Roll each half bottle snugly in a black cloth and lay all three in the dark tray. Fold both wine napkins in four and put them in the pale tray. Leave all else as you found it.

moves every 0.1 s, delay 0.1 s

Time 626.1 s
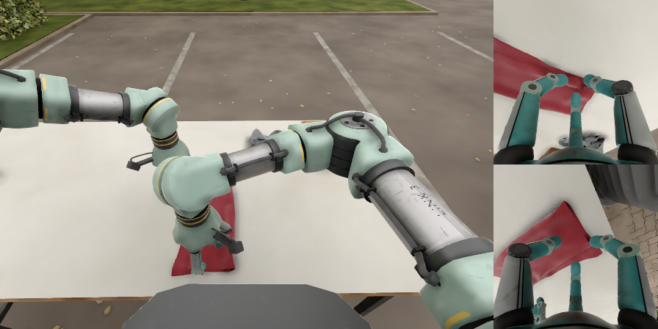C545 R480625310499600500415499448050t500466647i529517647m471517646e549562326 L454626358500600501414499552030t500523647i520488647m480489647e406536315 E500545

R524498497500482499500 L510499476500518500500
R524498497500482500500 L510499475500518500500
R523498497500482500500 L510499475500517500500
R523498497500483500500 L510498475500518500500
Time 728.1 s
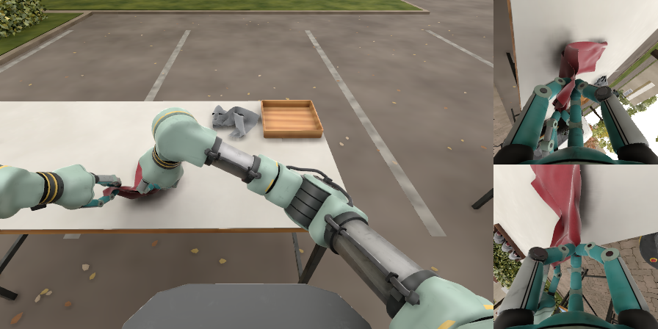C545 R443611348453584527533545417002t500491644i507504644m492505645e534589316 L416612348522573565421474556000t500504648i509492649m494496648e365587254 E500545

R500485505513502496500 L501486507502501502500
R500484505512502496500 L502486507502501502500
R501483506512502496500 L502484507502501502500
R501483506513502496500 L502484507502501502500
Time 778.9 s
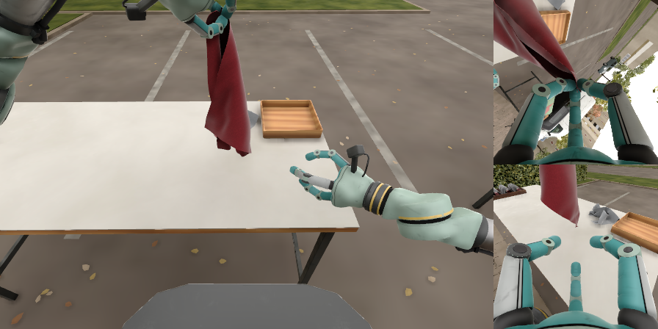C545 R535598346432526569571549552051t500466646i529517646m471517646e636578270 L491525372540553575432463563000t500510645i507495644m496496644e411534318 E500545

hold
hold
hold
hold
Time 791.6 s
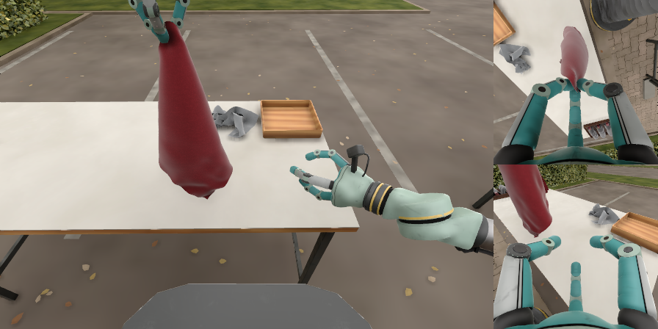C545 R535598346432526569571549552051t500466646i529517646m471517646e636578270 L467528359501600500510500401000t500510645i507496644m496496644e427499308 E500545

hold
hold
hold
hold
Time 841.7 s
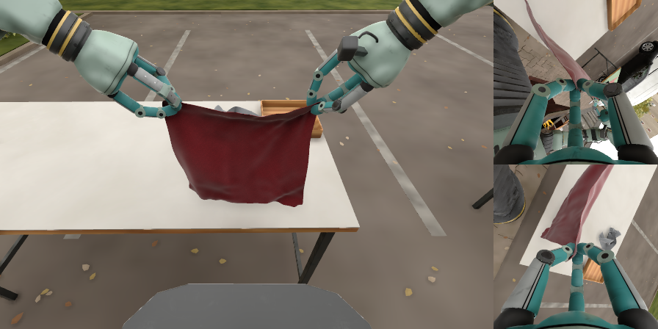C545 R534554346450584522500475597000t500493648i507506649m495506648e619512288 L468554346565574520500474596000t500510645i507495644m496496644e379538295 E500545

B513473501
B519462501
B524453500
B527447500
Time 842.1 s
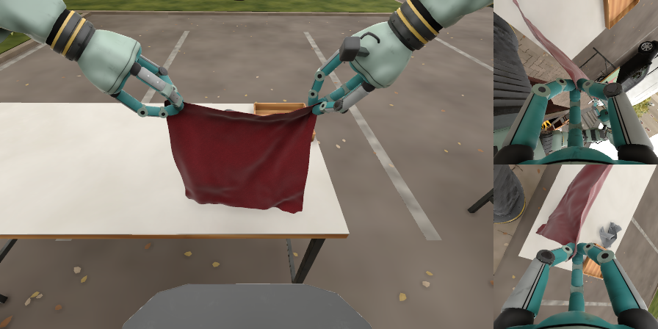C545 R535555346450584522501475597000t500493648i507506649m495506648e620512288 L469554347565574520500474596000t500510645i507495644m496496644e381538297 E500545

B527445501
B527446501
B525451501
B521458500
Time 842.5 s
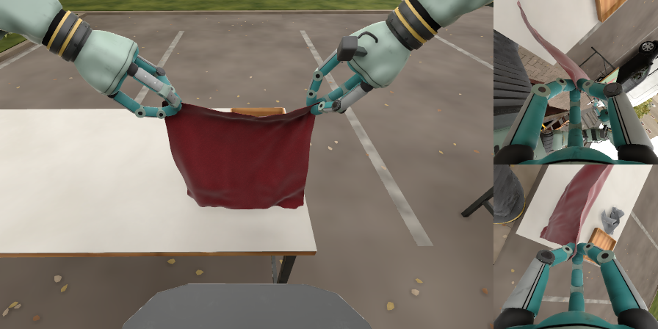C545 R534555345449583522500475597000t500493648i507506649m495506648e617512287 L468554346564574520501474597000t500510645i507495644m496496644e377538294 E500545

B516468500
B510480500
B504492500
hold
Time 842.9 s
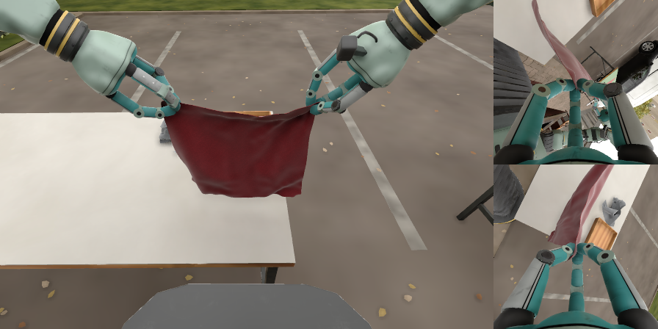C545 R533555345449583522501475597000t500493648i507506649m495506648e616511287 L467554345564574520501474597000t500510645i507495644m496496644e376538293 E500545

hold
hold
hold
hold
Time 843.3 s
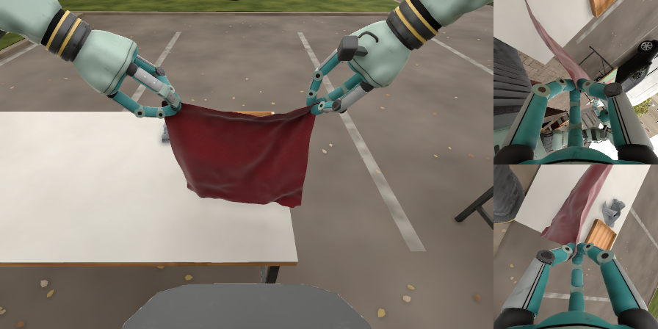C545 R534554346450584522500474597000t500493648i507506649m495506648e619512288 L468554346565574520500474596000t500510645i507495644m496496644e379538295 E500545

hold
hold
hold
hold
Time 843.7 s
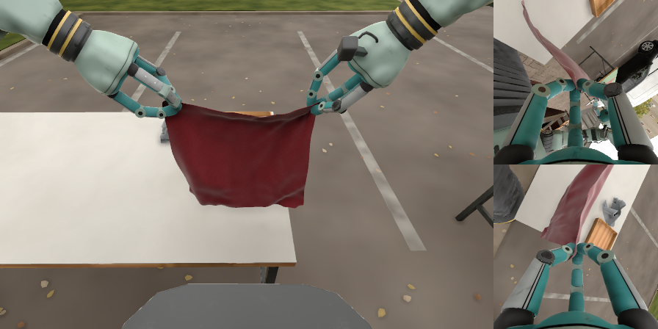C545 R534554345450583522500475597000t500493648i507506649m495506648e618512288 L468554346565574520500474597000t500510645i507495644m496496644e378538295 E500545

hold
hold
hold
hold
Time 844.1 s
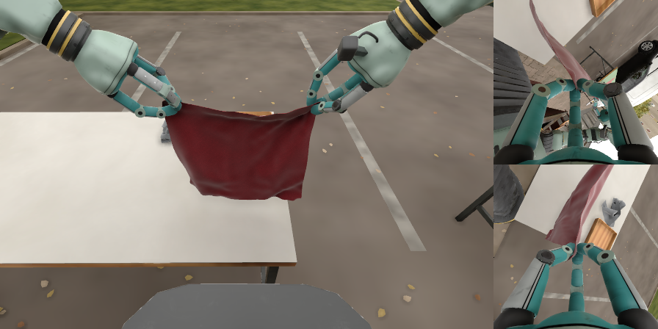C545 R534554346450583522500475597000t500493648i507506649m495506648e618512288 L468554346565574520500474596000t500510645i507495644m496496644e378538295 E500545

hold
hold
hold
hold
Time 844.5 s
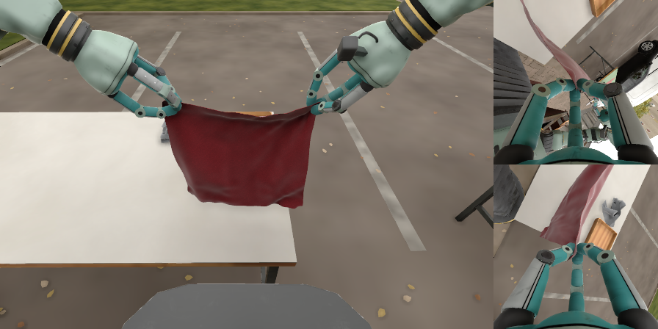C545 R534554346450584522500475597000t500493648i507506649m495506648e618512288 L468554346565574520500474596000t500510645i507495644m496496644e379538295 E500545

hold
hold
hold
hold
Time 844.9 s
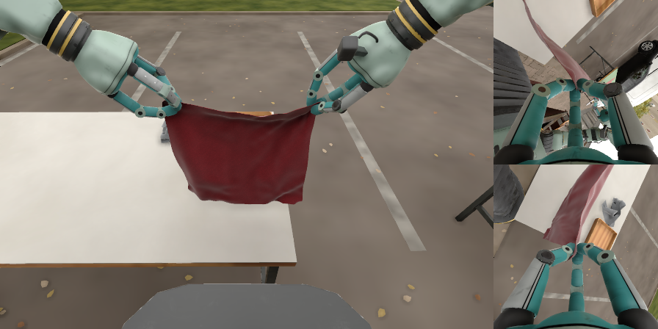C545 R534554346450583522500475597000t500493648i507506649m495506648e618512288 L468554346565574520500474597000t500510645i507495644m496496644e378538295 E500545

hold
hold
hold
hold
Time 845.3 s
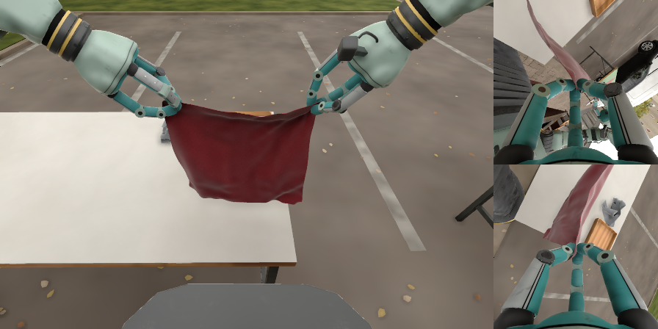C545 R534554346450584522500475597000t500493648i507506649m495506648e618512288 L468554346565574520500474596000t500510645i507495644m496496644e378538295 E500545

hold
hold
hold
hold
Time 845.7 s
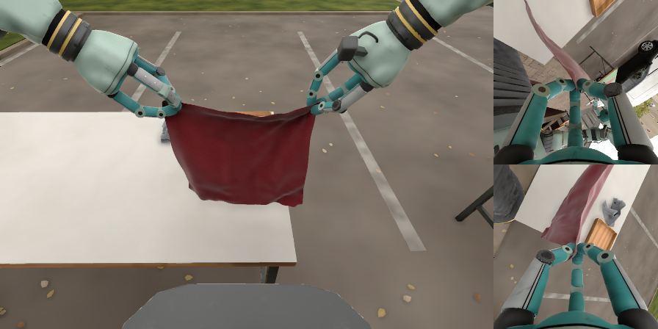C545 R534554346450583522500475597000t500493648i507506649m495506648e618512288 L468554346565574520500474596000t500510645i507495644m496496644e378538295 E500545

hold
hold
hold
hold
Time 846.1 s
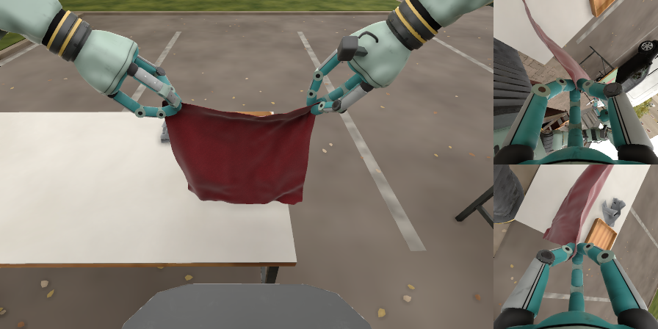C545 R534554346450583522500475597000t500493648i507506649m495506648e618512288 L468554346565574520500474596000t500510645i507495644m496496644e378538295 E500545

hold
hold
hold
hold
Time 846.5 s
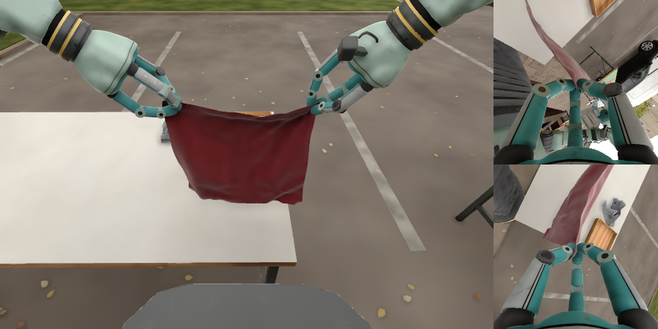C545 R534554346450584522500475597000t500493648i507506649m495506648e618512288 L468554346565574520500474596000t500510645i507495644m496496644e378538295 E500545

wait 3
R500499496 L500499496
R501499493 L500499493
R502499489 L500499489
R502500486 L500500486
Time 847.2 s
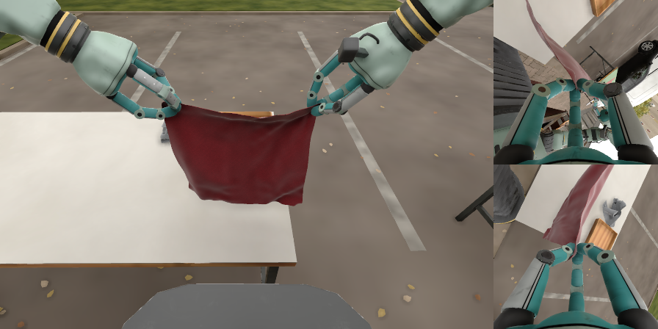C545 R534555344450583522501475597000t500493648i507506649m495506648e619512287 L468555344565574520500474596000t500510645i507495644m496496644e378538294 E500545

R502502483 L501502483
R502503481 L501504482
R503504481 L500505481
R502505481 L500505482
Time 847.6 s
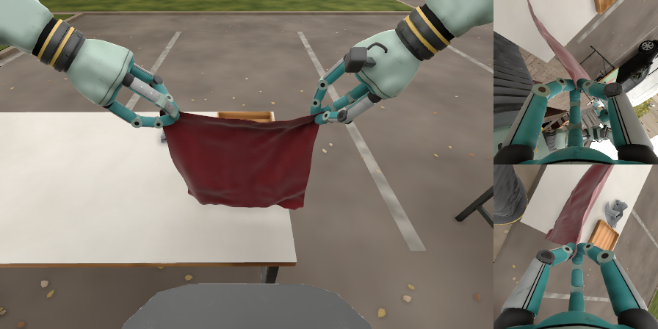C545 R535556338450583522501474597000t500493648i507506649m495506648e622513284 L468556338565574520500474596000t500510645i507495644m496496644e375539291 E500545

R502506482 L500506482
R501507483 L500507483
R501508485 L500508484
R501509485 L501509485
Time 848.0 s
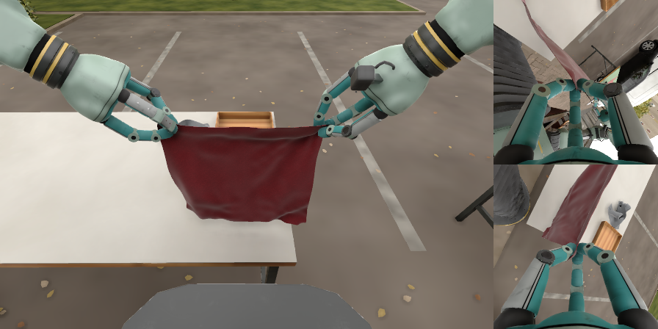C545 R535559332450583522501474597000t500493648i507506649m495506648e625514281 L468559333565574520500474596000t500510645i507495644m496496644e373541289 E500545

R501511485 L501510486
R500512486 L500512486
R500513488e503502497 L500513488
R500514490e501502499 L500514490
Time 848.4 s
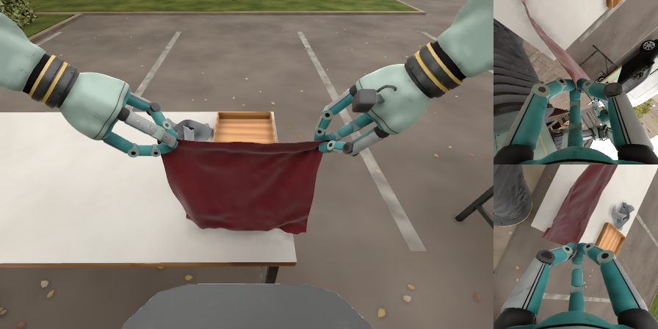C545 R535563328450583522501475597000t500493648i507506649m495506648e627516280 L468563328565574520500474596000t500510645i507495644m496496644e371543286 E500545

R500513496e501504502 L500514496
R500512502 L500512502
R500511510 L500511510
R500510515 L500509515
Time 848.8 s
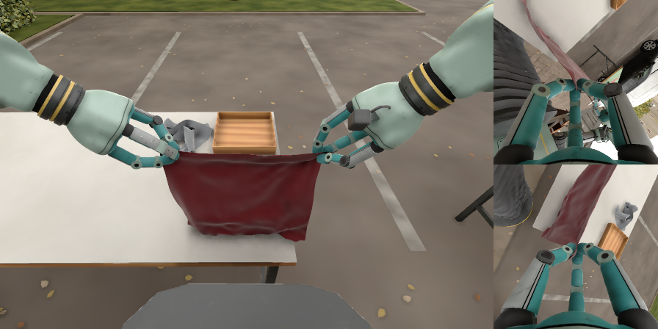C545 R535568328450583522501475597000t500493648i507506649m495506648e627518281 L468569329565574520500474597000t500510645i507495644m496496644e370546286 E500545

R500508517 L500508517
R500507517 L500507517
R500506516 L500506516
R501505516 L500505516
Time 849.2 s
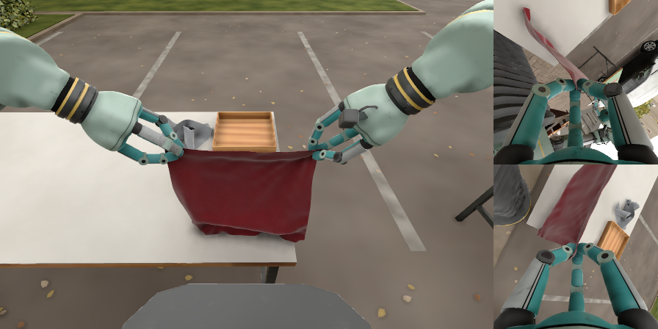C545 R535572335450584522500475597000t500493648i507506649m495506648e625520284 L468572335565574520501474597000t500510645i507495644m496496644e372548288 E500545

R501504516 L501504516
R500504516 L501504516
R500504516 L500504516
R500504516 L500505516
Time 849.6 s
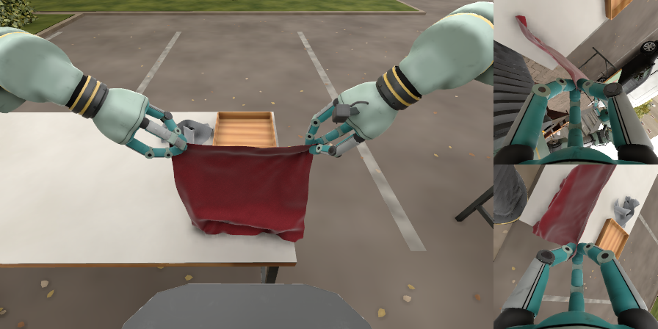C545 R536574341450584522500475597000t500493648i507506649m495506648e623521288 L468574341565574520501474597000t500510645i507495644m496496644e374549291 E500545

R500504516 L500505516
R500505516 L500505516
R500505516 L500504516
R500505516 L500504516
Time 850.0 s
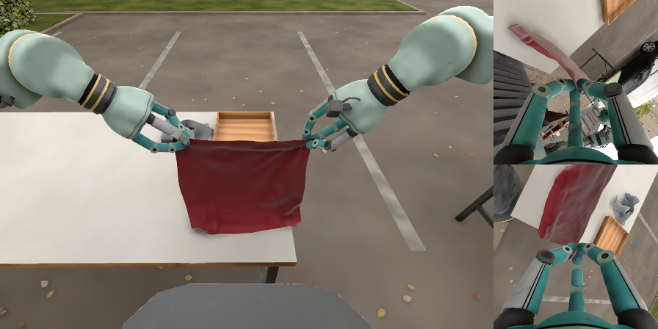C545 R536576347450584522500475597000t500493648i507506649m495506648e621522291 L468576348565574520501474597000t500510645i507495644m496496644e376550294 E500545

R500505516e491501510 L500505516
R500505516 L500505516
R500505516 L500505516
R500505515e495504508 L500504516e508499509
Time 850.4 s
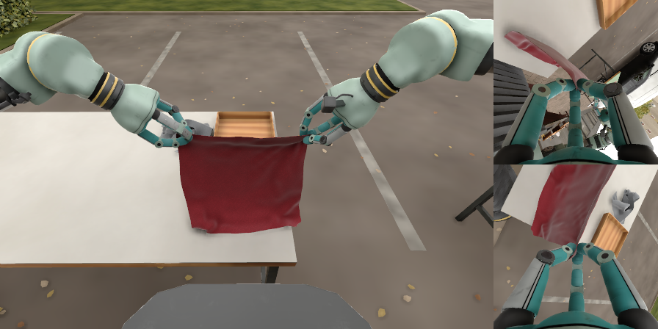C545 R536578354450584522500475597000t500493648i507506649m495506648e618523294 L468578354565574519501474597000t500510645i507495644m496496644e379551297 E500545

R501504513e493505510 L500504514
R501503511 L501503511
R500502508 L500502508
R500502506 L500502506
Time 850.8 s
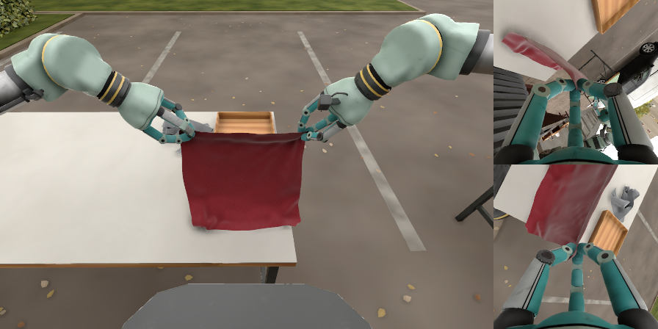C545 R536580358450584522500475597000t500493648i507506649m495506648e617524297 L468580359565574520501474597000t500510645i507495644m496496644e381551299 E500545

hold
hold
hold
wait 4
R500499502 L500499501
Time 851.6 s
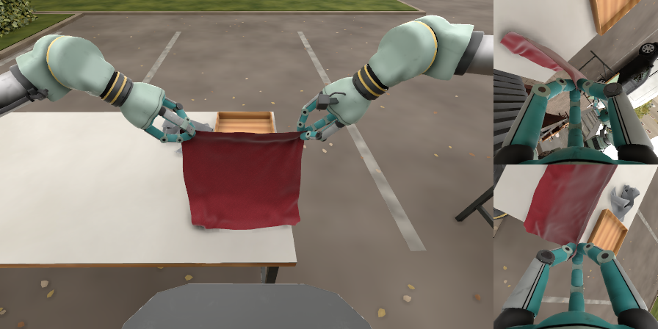C545 R536581359450583522500475597000t500493648i507506649m495506648e616525297 L468581360565574520500474597000t500510645i507495644m496496644e381551299 E500545

R500498504 L500499504
R500499508501500499500 L500499507
R500499510 L500499510
R500499513 L500499513
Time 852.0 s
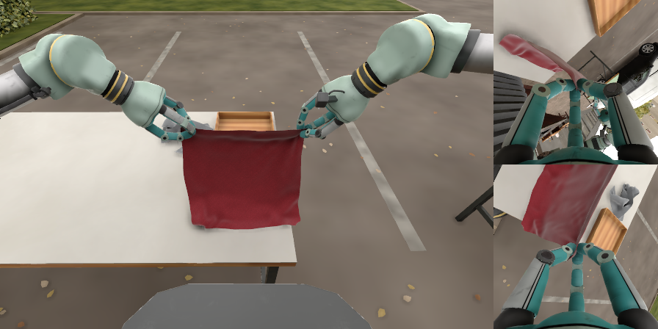C545 R536581362450584523500474597000t500493648i507505649m495506648e615525299 L468581363565574520500474597000t500510645i507495644m496496644e382551301 E500545

R499499514 L500499515500500501500
R500500514 L500500514
R500501513501500500500 L500501513
R500504511502500499500 L500504511501501501500
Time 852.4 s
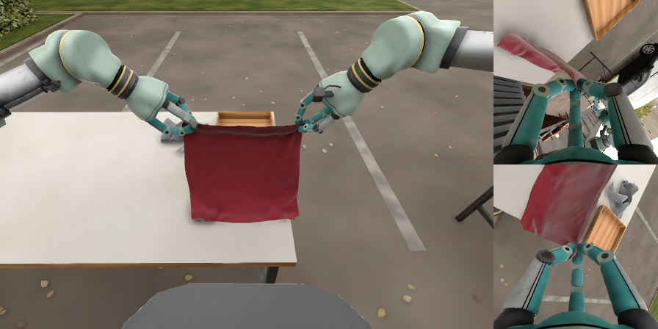C545 R536581368450584523500474597000t500493648i507505649m495506648e612526301 L468581368564574519501474597000t500510645i507495644m496496644e386551303 E500545

R500507510 L501507509502501501500
R500511509502499499500 L500511508503501501500
R500513509502499499500 L500514508503501501500
R500515508502499499500 L500516508503501501500
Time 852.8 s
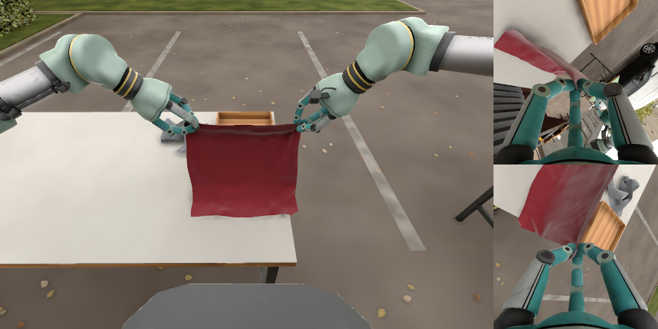C545 R536585372451584524499472596000t500493648i507505649m495506648e610528304 L468585372563575521503471596000t500510645i507495644m496496644e387553305 E500545

R500517508502499499500 L501517508502501502500
R500518507502499499500 L500517507502501502500
R500518507502499499500 L500517507503501501500
R501516508503499499500 L500516507503501501500
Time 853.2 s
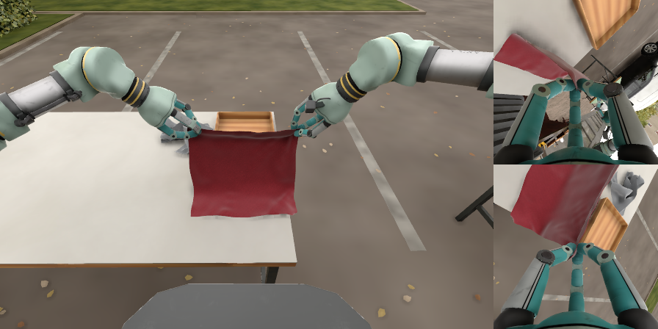C545 R536592375452584525497470595000t500493648i507505649m495506648e609532306 L468592375562575522505469595000t500510645i507495644m496496644e389556306 E500545

R501515508503498499500 L500515508503501502500
R500513508503498499500 L500514509503501502500
R500513508503498498500 L501514508504501502500
R500513508503498498500 L501513508504501502500
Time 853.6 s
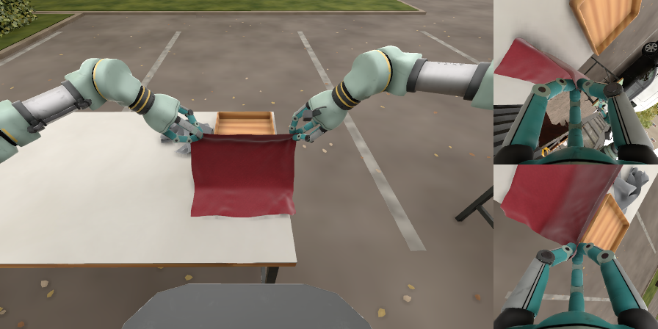C545 R536597379453584527495466594000t500493648i507505649m496506648e608535308 L468598379561576523507466594000t500510645i507495644m496496644e391558307 E500545

R500514508503498498500 L500513508504501502500
R500514508503498499500 L500513508504501502500
R500513508504498499500 L500513508503501502500
R500511507503499499500 L501511508503501502500
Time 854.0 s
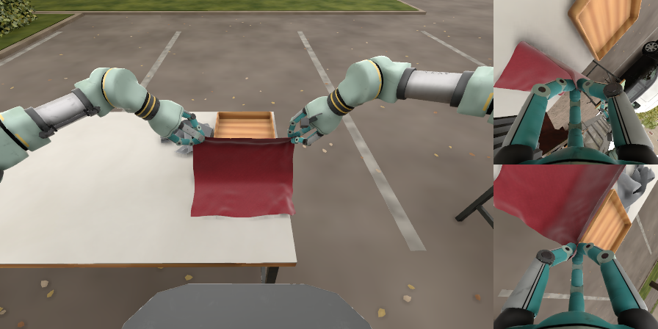C545 R536603382453584529491463593000t500493648i507505649m496506648e606539310 L468603382560576526509461592000t500510645i507495644m496496644e393561308 E500545

R500509506503499499500 L501510506503501502500
R500507504502499499500 L500507504503501501500
R500505503 L499505502502501501500
L500502501
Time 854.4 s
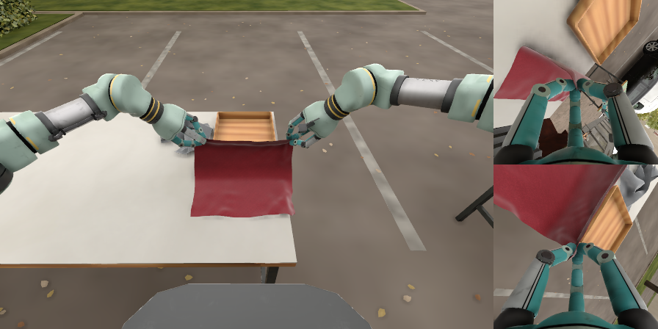C545 R536606384454583531490461591000t500493648i507505649m496506648e605541311 L468607385559576528511459590000t500510645i507495644m496496644e394563309 E500545

R500500500
hold
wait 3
R500500500501499499500 L500500500501501500500
R500503501503498499500e494502505 L500502502503501501500
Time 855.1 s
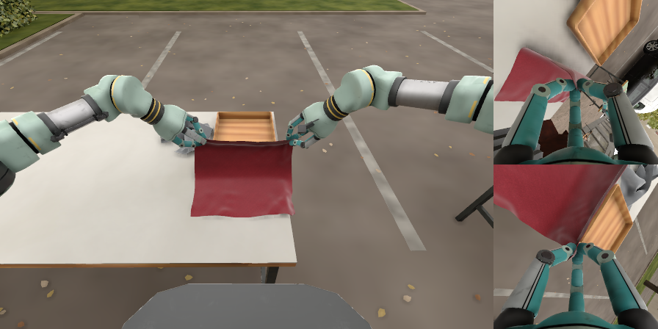C545 R536607385454583531489460591000t500493648i507505649m496506648e604541311 L468607385559576528512458590000t500510645i507495644m496496644e394563310 E500545

R499506502504497498500 L500505503505502502500
R499506501505496497500 L501506502506502503500
R499506495506496497500 L501505496507503504500
R500505489506496497500 L501504489507503504500
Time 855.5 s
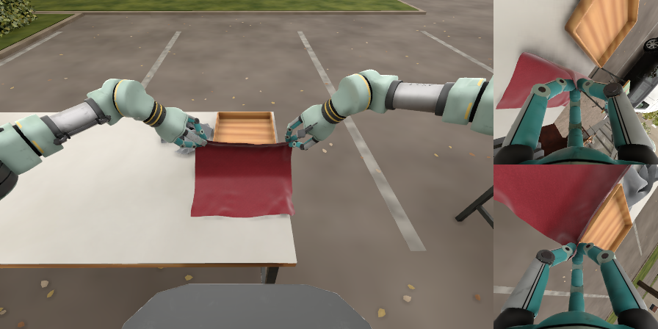C545 R536610386455583533484456588000t500493648i507505649m496506648e604542311 L469610386557576531515453587000t500510645i507495644m496496644e394564309 E500545

R501503482506496497500 L500503482507503504500
R500502478506496497500 L500502477507503504500
R500502477506496497500 L500502477507503504500
R499504478506496497500 L500504479507503504500
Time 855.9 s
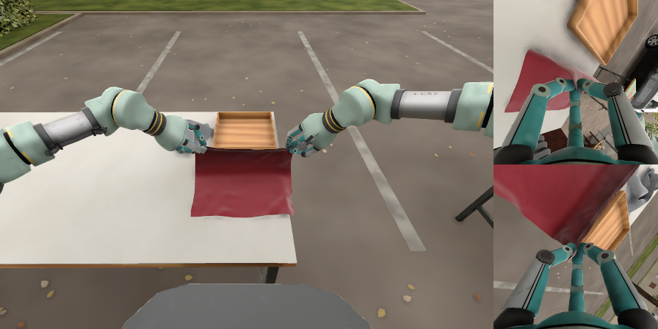C545 R536611379457582538478450584000t500493648i507505649m496506648e608540309 L468611380554576536521446581000t500510645i507495644m496496644e389564305 E500545

R500504481506497498500 L501505481506503503500
R499506481505497498500 L501506481506503503500
R500506481505497498500 L501505481506503503500
R500507481505496497500 L500506481506503503500
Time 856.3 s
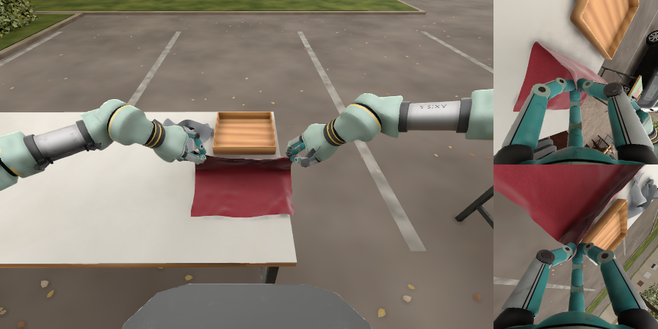C545 R536614373457580542473445579000t500493648i507505649m496506648e611539306 L468614373552575540527441576000t500510645i507495644m496496644e385565302 E500545

R500507482505496497500 L500506482506503503500
R500507482504497498500 L500508482506502503500
R500508483504497498500 L500508483506502503500
R500509483505497498500 L501509484505502503500
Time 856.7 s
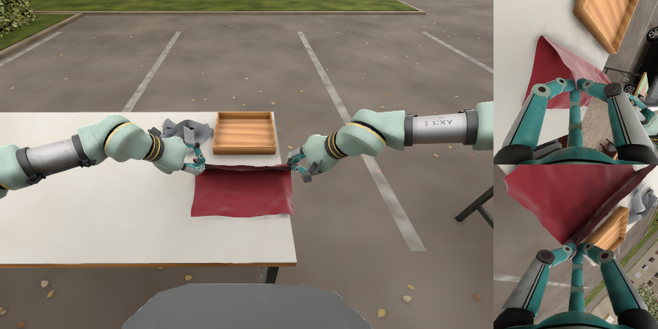C545 R536617367458579544468441574000t500493648i507505649m496506648e614541304 L468617367551574544531436571000t500510645i507495644m496496644e382567299 E500545

R500510484505497497500 L500509485505503503500
R500510485505497498500 L501510485505503503500
R500511485504497498500 L501511484506502503500
R500511485504497498500 L500512484506502503500
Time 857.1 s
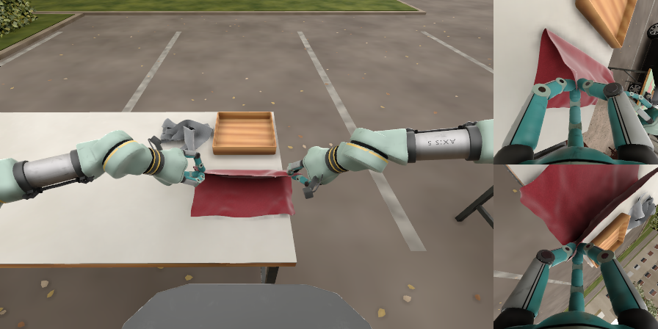C545 R536621362459578547463438569000t500493648i507505649m496506648e616545303 L468621362550573547536433565000t500510645i507495644m496496644e380570296 E500545

R500512485505497498500 L500512485506502503500
R500512486505497498500 L500512486505502503500e498506496
R500513486504497498500 L501512486505502503500
R500513487504498498500 L500512487504502503500
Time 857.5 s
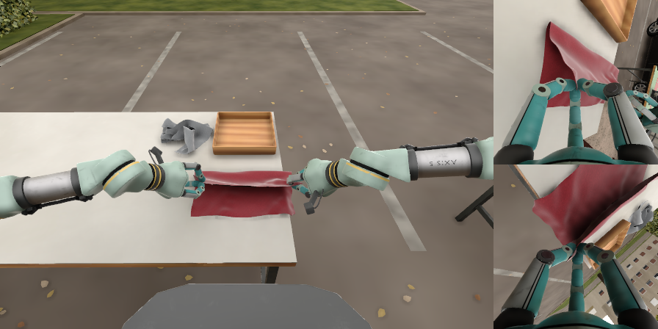C545 R536625357459576550459435564000t500493648i507505649m496506648e618551301 L468625358548571551540430559000t500510645i507495644m496496644e379573294 E500545

R500513487504498498500 L500513487504502503500
R500513487503498498500 L500513488504502502500
R500511489503498498500 L501512489504502502500
R500509491e502515497 L500510491
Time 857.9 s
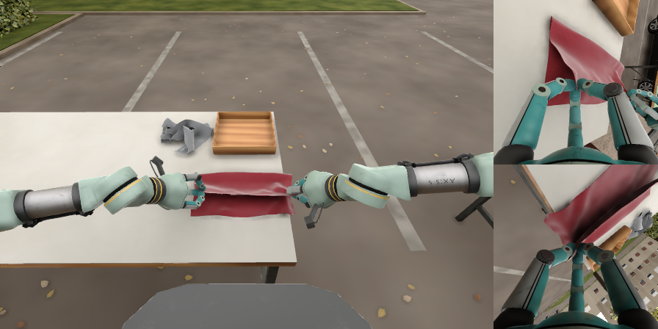C545 R536630353460575552456434561000t500493648i507505649m496506648e619556300 L468630353547570554544429555000t500510645i507495644m496496644e378577291 E500545

R500507493502499499500e502514497 L500507493502501501500
R500505495 L500505494
R500503497501499500500 L500502496501500501500
R500501498
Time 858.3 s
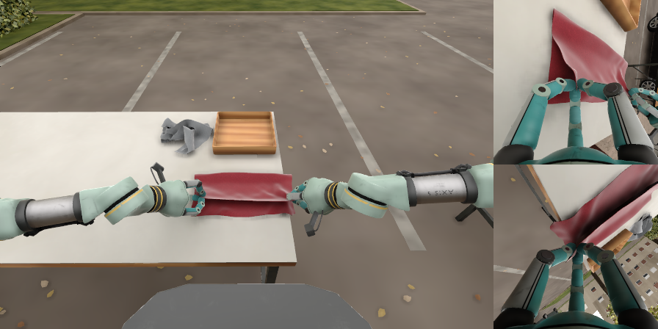C545 R536633351459574553454433559000t500493648i507505649m496506648e620560299 L468633352547569554545428553000t500510645i507495644m496496644e378578290 E500545

hold
L501499499
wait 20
R500499498 L500499498
R500500497 L500500497
R500501496500499499500 L500501495500501501500
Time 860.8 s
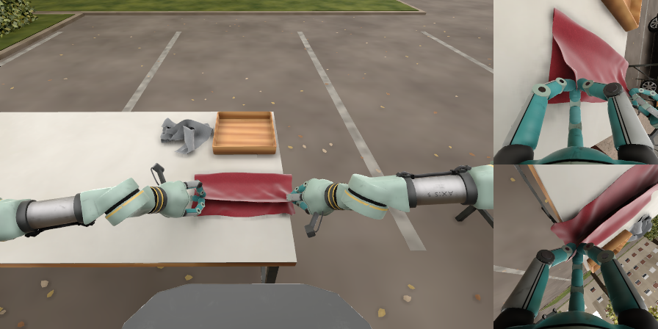C545 R536633351459574553454433559000t500493648i507505649m496506648e620560299 L468633351547570555545428553000t500510645i507495644m496496644e378579290 E500545

R500502495499498499500 L500502494499501501500
R501503495 L500503493499501501500
R501504494499498500500e501505498 L500504492499501501500
R501505493499497499500e502507497 L500505491499502501500
